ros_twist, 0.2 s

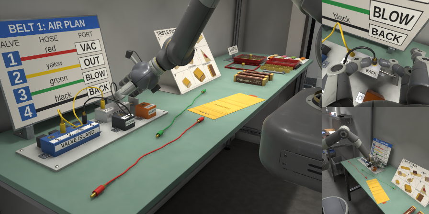R 778 -140 67, 71 31 -63, 39 -92 -1, 17, tips 0 -22 159, 30 102 173, 0 19 161, -30 102 173. Camera 14 598 406, 57 -75 -34, -79 -61 1

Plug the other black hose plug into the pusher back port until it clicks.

twist: {linear: {x: 0.007, y: 0.002, z: 0.003}, angular: {x: -0.08, y: 0.10, z: 0.00}}
gripper: {position: 0.018}
thumb: {thumb_x: 0.000, thumb_y: 0.000, thumb_z: 0.000}
index: {index_x: 0.000, index_y: 0.049, index_z: -0.037}
middle: {middle_x: 0.000, middle_y: 0.000, middle_z: 0.000}
ring: {ring_x: 0.000, ring_y: 0.053, ring_z: -0.036}
